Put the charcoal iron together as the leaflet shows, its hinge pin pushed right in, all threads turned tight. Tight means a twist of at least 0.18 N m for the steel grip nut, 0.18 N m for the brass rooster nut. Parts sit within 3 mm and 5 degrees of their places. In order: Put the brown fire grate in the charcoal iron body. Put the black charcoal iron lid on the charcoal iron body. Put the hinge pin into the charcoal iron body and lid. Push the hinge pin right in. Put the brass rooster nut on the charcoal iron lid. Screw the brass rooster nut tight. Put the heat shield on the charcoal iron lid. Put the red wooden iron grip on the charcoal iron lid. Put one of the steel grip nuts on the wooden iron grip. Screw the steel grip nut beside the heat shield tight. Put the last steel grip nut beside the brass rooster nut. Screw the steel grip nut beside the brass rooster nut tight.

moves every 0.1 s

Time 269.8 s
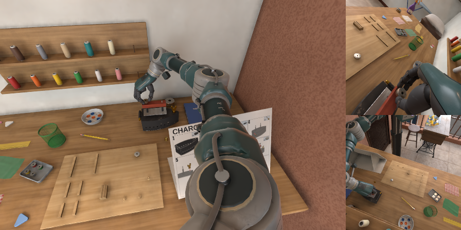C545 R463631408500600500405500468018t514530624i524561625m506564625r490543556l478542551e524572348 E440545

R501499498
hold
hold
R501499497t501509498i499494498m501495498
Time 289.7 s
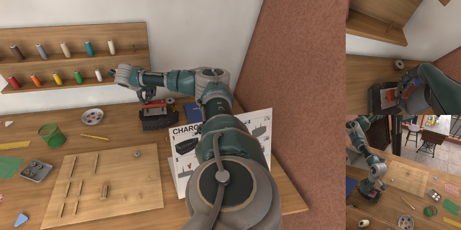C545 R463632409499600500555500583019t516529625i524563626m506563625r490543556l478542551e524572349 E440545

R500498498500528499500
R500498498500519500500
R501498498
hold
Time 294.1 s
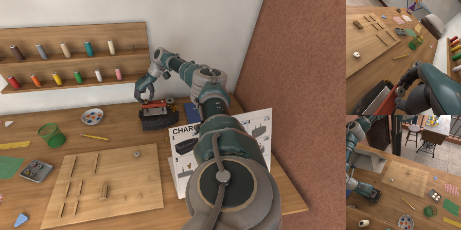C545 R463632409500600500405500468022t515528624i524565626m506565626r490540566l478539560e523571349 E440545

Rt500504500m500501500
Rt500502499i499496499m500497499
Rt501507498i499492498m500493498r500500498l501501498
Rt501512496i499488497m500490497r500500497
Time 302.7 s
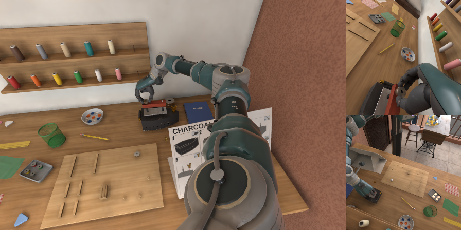C545 R463632409500600500401500511018t514531624i524563625m506564625r490541559l479540554e538568347 E440545

R502500498501531500500r500501497l500501498
R502499498500531500500
R502500499500531499500
R502500499501531499500r500501499l500501499
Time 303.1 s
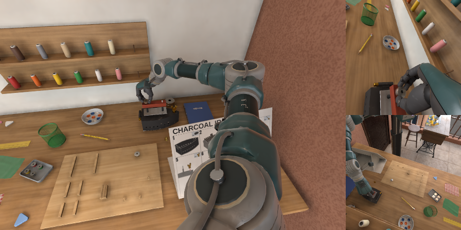C545 R463632409499600500414500551018t514531624i524564625m506564625r490541557l478541552e545564345 E440545

R502499499501531499500
R502499499501531500500
R503499499501531500500
R503499499501531499500
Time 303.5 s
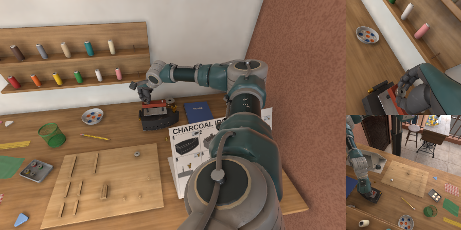C545 R463632409499600500443499582018t515531624i524564625m506564625r490542556l478542551e546563345 E440545

R502499499501531499500e487502505
R502499499500531499500
R503498499500531499500
R503499499500531499500
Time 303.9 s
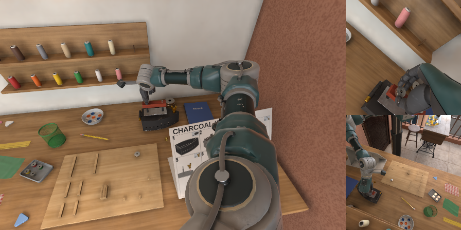C545 R463632409499600500482500598018t515531624i524564625m506564625r490542556l478542551e541565346 E440545

R503498499501531499500
R502498499501531499500
R502498499500531499500
R502498499500531499500
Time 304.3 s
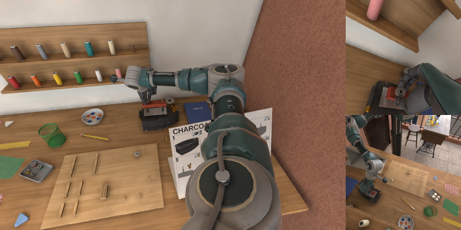C545 R463632409499600500524500597018t516530624i524564625m506563625r490542556l478542551e533568348 E440545

R502498499500531499500
R502498498500531499500
R502498498500531499500t499515495m500496498r500501499
R502498499500530499500
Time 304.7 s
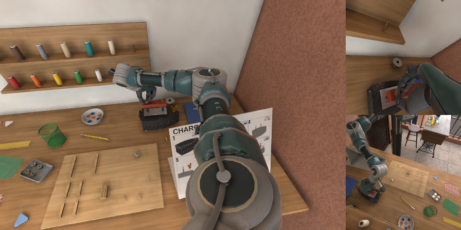C545 R464632408499600500562500579018t515530624i524563625m506562625r490542556l478542551e522572349 E440545

R502498498500521499500e477501500
R502498498500510500500
hold
hold
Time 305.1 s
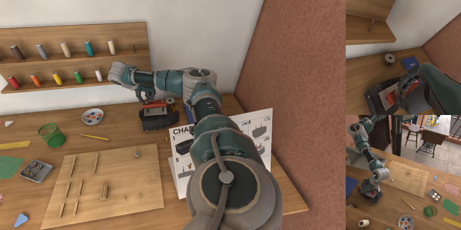C545 R464632409499600500576501565018t513529624i524562625m506562625r490543556l478542551e517572349 E440545

Rt501510498i499495499m500498499
Rt500502500i500499500m500499500
Rt500499500i500501500m500501500
Rt500499500i500502500m500502500
Rt500499499i500502500m500503500
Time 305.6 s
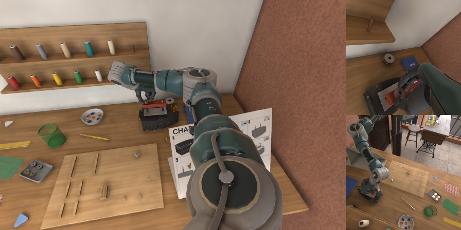C545 R464632409499600500576500565022t513526625i524564625m506563625r490543556l478542551e516572349 E440545

Rt500499499i500503500m500503500
Rt500496499i500506500m500506500r500498502l500499502
R500499498t501495500i500506500r500499504l501498503
Rt501497501m500504501r500497505l501498506
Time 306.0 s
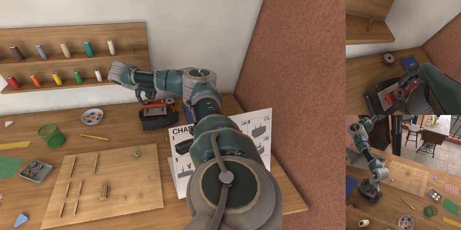C545 R464632409499600500576500565031t513523624i524569625m506569625r490542558l478541553e516572349 E440545

Rr500499506l500500504
R500499498500493500500t501501500m500501500l500500502
R501499498500475500500r500500504l500500502
R502499499500459500500
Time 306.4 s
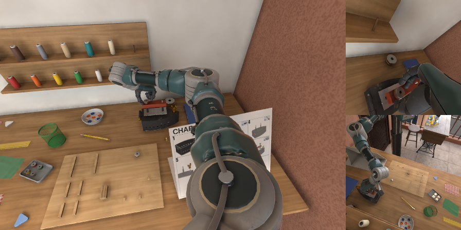C545 R464632409500600500566500575034t515522624i524571625m506571625r490540564l478540557e520571349 E440545

R503499498500452500500r500500502
R501499498500451500500l500500501
R500499498500450500500
R500499498499450500500
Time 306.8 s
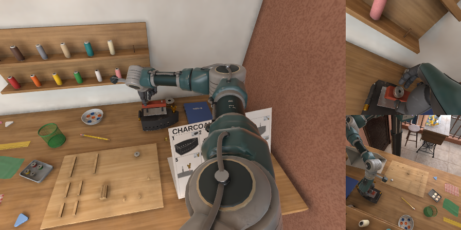C545 R464632409501600500505500600034t515522624i524571625m506571625r490540566l478540559e536567347 E440545

R500499498499451501500
R500499499499453501500l501499501
R501499499499458501500
R500499499499462501500
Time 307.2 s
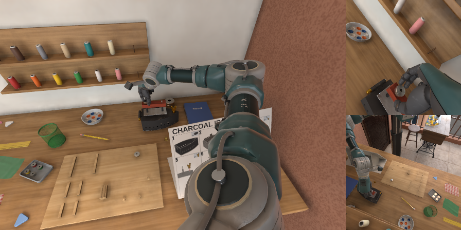C545 R464632409501600499444501583034t515522624i524571625m506571625r490540566l479539560e545564345 E440545

R500499499500464501500
R500499499500464501500
R500499498500464501500
R500498498499463501500
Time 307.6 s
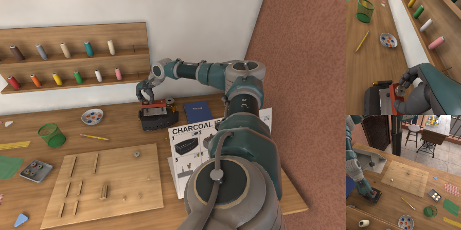C545 R464632409501600500414501551034t515522624i524571625m506571625r490540566l479539560e544565345 E440545

R499497499500460501500e475511507
R499498499500457501500
R499497499500455501500
R500499498499458501500
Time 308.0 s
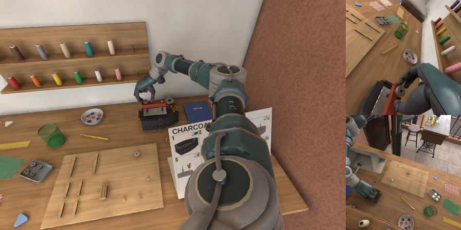C545 R464631409500600501400500490034t515522624i524571625m506571625r490540566l479539560e532569348 E440545

R499498497500474500500
R500499497500490500500
hold
hold
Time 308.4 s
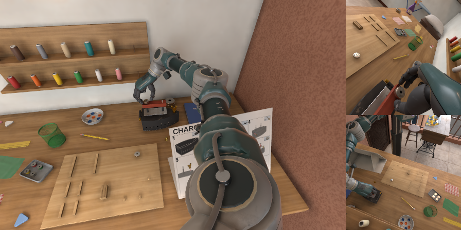C545 R464631409499600500405499468034t515522624i524571625m506571625r490540566l479539560e523572349 E440545

Ri500499500
R500500497t500506500i500495500m500495500
Rt500510500m500490500
R501500498t500504500i500495500m501496500
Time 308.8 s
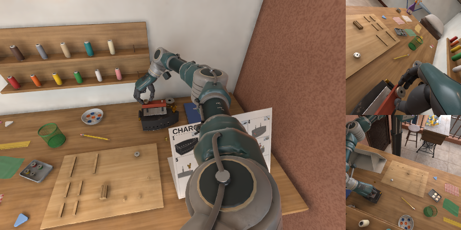C545 R464632409499600500405499468025t515527624i524567626m506566625r490540566l479539560e523572349 E440545

Rt500504500i500494500m501499500
Ri500498499m500498499
Rt501508498i499497499m500495499r500500498l500501498
Rt501510497i499496498m499494498r500500497l501500497
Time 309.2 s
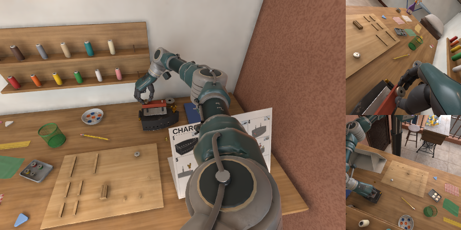C545 R463632409499600500405499468020t515530624i524565625m506565625r490540565l479539559e523572349 E440545

Rl501500497
R501499497t501509497i499494498m500494498r500500497l501500497
R501499497500501500500t500509498r500500497
R501499497500511499500i499494499l500500498
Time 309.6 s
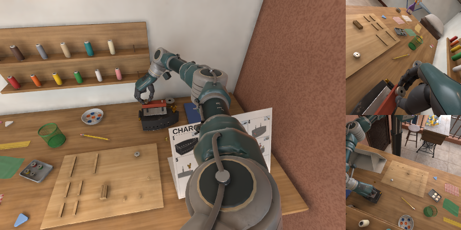C545 R464632409499600500405499468019t515531624i524565625m506564625r491540561l479539555e523572348 E440545

R501499497500523499500r500500497l500500498
R502499497501529500500t501510497l500500498
R502499497501531500500t502512497i499494499m500493498r499501497l500501498
R501500498501531500500t503513496i499493498m499492497l500501498
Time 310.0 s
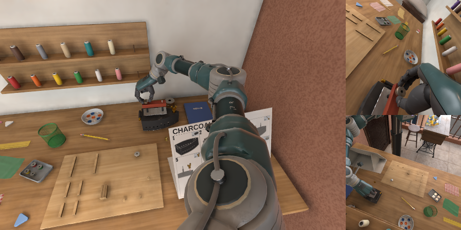C545 R464632409500600500400500497018t513531624i524564625m506565625r491540559l479539553e536569347 E440545

R501500498500531500500t503513496i499492498m499491497
R501500498500531500500r500501499l500501499
R502500498500531500500
R502500498501531500500
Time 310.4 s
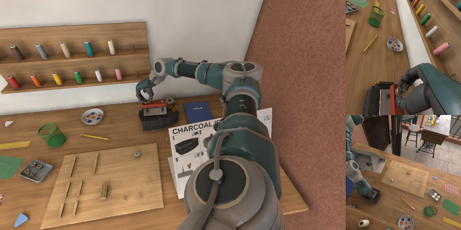C545 R464632409500600500410500544018t514532624i524564625m506564625r490541557l478541551e544565345 E440545

R502500498501531499500r500501499l500501499
R502499499501531499500
R502499499501531499500
R502499499501531500500e494500503
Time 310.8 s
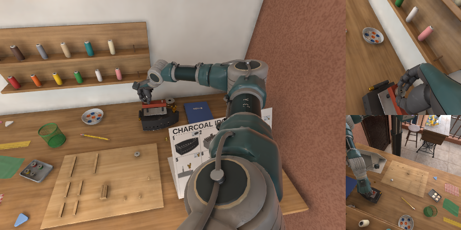C545 R464632409500600500436500577017t515532624i525565626m506564625r490542556l478542551e546563344 E440545

R501499499501531500500
R501499499500531500500
R501499499500531499500t500510497m500494498r500501500
R501499499501531499500t500508498i498493498m501495498
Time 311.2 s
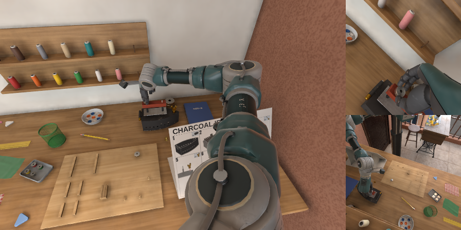C545 R463632409499600499474500596018t516531624i525565626m506563625r490542556l478542551e543565346 E440545

R501498499501531499500t500509497
R501498499500530500500i498494498
R501498499500530500500e474505506
R501498499501530500500m499496498
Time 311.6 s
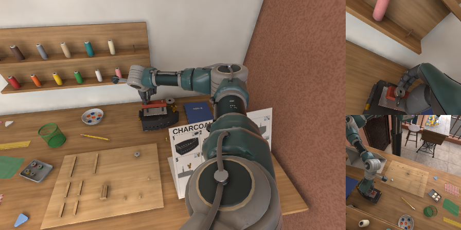C545 R464632409499600499516501599019t516530624i524564625m507563625r490543556l478542551e535568347 E440545

R501498499501531499500t500512497
R501498499500531499500t500514496i499494498m499496498
R500498499500530500500t500513496m500497499
R501498499500530500500t501515496
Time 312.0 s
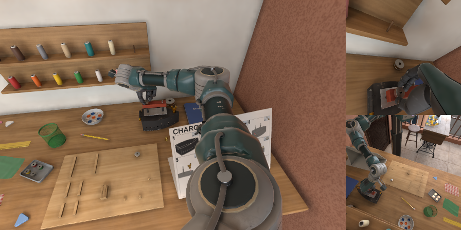C545 R464632409499600500551501586018t515529624i524564625m506562624r490543556l478542551e524571349 E440545

R501498499500528500500t502516495i499494498m500496498
R501498499500519499500
hold
Rm500496499
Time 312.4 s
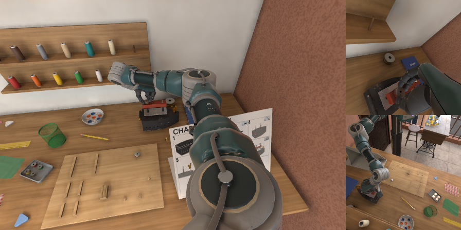C545 R464633409500600500576501565018t514529624i524563625m506562624r490543556l478542551e516573349 E440545

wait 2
Rt501508498i499497499m500498499
R501498499t500499500i500499500m500500499
Ri500501500m500501500
Rt500499500i500502500m500502500
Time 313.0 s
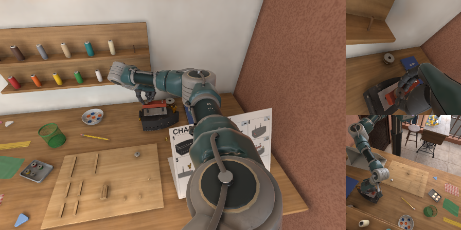C545 R464632409500600500576500565021t514527624i524564625m506562624r490543556l478542551e516573349 E440545

Rt500499500i500503500m500503501
Ri500504500m500504500
Rt501496499i500505500m500506500r500498503l500498503
Rm500505500r500497504
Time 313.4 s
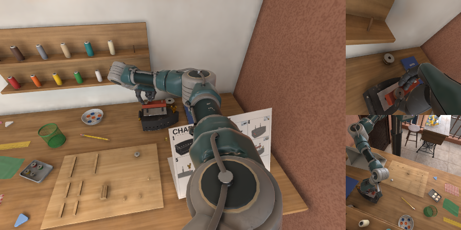C545 R464632409500600500576500565028t514525624i524568625m506567624r490542557l478542551e516573349 E440545

Rt501497500i500503501m500504501r500498506l501498506
hold
R500499498500490501500
R501499498500471501500t500501500m500501500r500500502l500500502
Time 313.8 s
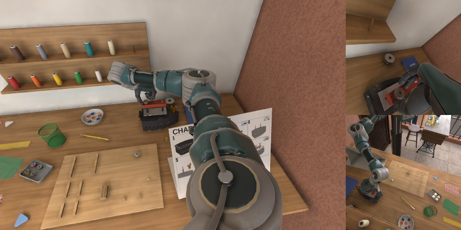C545 R463632409499600500573501569034t515522624i524571626m506571625r490540562l479539557e517573349 E440545

R503499499500457500500r500500502l500500502
R503499498500451500500r500500502e544486497
R501499498500450500500r500500502l500500502
R500499498499450500500
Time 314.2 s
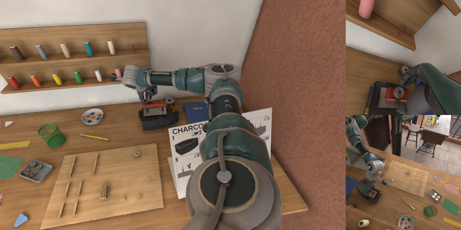C545 R463632409500600500518500598034t515523624i524571626m506571625r490540565l479539559e533567348 E440545

R501500498499451500500
R501499499499452501500
R501499498499454501500
R501499499500459502500
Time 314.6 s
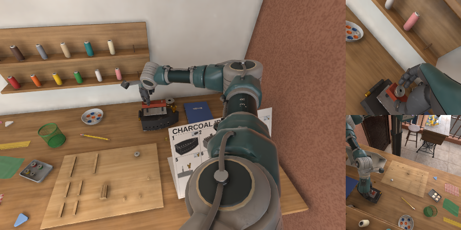C545 R464632409501600499453502588034t515523624i524571626m506571625r490540566l478539560e544564345 E440545

R500499499500462502500
R500499499500464501500
R500498499500465501500
R500499498500464501500
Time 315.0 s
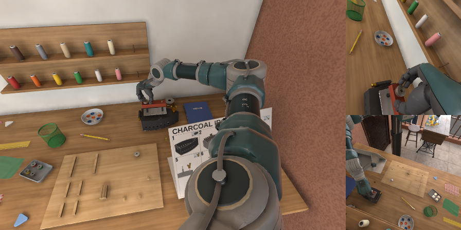C545 R464632409501600500416501555034t515523624i524571626m506571625r490540566l478539560e545564345 E440545

R500498499500462501500
R500498498500459501500
R499498498499456500500e460514508
R499498499500455500500
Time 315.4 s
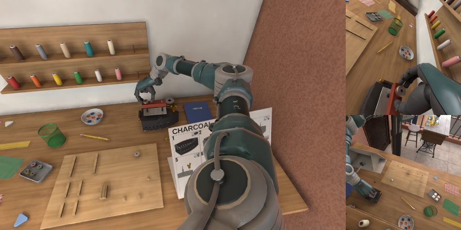C545 R464632409500600500401500510034t515523624i524571626m506571625r490540566l478539560e536568347 E440545

R499497499500461501500
R500499497500477500500
hold
hold
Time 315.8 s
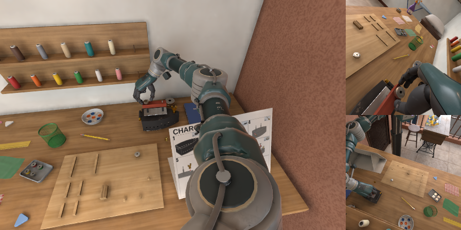C545 R464632409500600500405500467034t515523624i524571626m506571625r490540566l478539560e523571348 E440545

hold
Rt500501500i500497499m500499500
R500500498500500500500t500506500i500493499m500493500
Rt500510500i500494500m500490500
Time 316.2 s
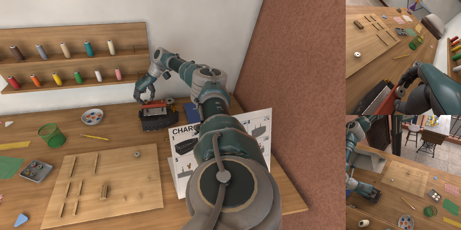C545 R464632409500600500405500467032t515523624i524569625m506571625r490540566l478539560e522571349 E440545

Rt500504500m500495500
Rt500503500i500502500m500501500
Ri500498499m500498499
Rt501507498i499495499m500494498r500500499l501500498
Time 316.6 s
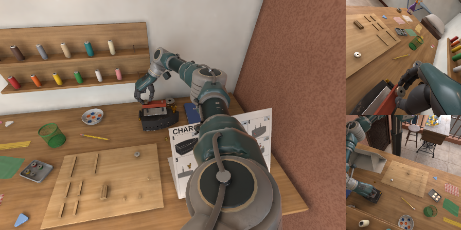C545 R464632409500600500405500467021t515530624i524566625m506566625r490540566l478539560e522571349 E440545

Rt501513496i499492498m500491497r500500497
Rt501514496i499492498m500491497l501500497
R501499498500502500500t501510497i499494498m500493498r500500497
R502499497500512500500t501508498i499495499m500495498r500500497l500500497
R502500497501523500500
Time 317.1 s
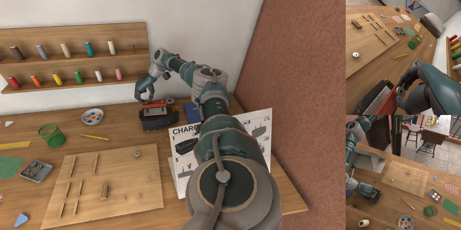C545 R464632409500600500405500469018t515531624i524564625m506564625r490540562l479539557e525571348 E440545

R502500497501529500500t501510497m499494498r500500497l500500498
R502500497500530500500t502511497i499494498m499492497r500500497l500501498
R501500497500531500500t502512496i499492498l500501498
R501500498500531500500m500491497r499501498l500501498
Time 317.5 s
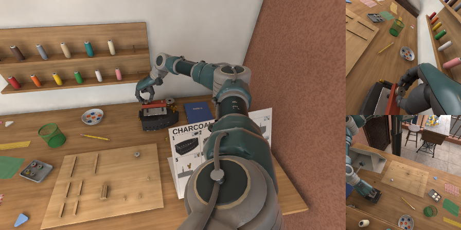C545 R464632409500600500401500513018t514532623i524565625m506565625r491540558l479540553e539567346 E440545

R502500498501531500500l500501498
R502500498501531499500r500501499
R502500498501531499500
R502500498500531500500t502511497r500501499l500501499
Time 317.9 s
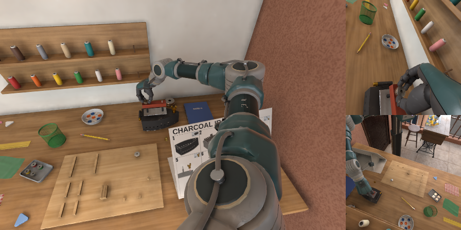C545 R464632409500600500415500553018t515532623i525565625m506565625r490541557l478541552e545564345 E440545

R502500498500531500500
R502500499501531499500
R502500499501531499500i498492497m500492497r500502499
R502499499501531499500
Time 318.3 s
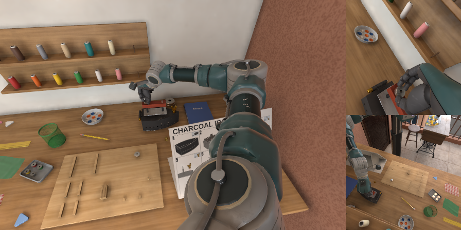C545 R464632409499600500444500583018t516532624i525565625m506564625r490542556l478542551e546564345 E440545

R502499499501531500500e488501505
R501499499501531499500
R502498499500531499500
R502499499500531499500
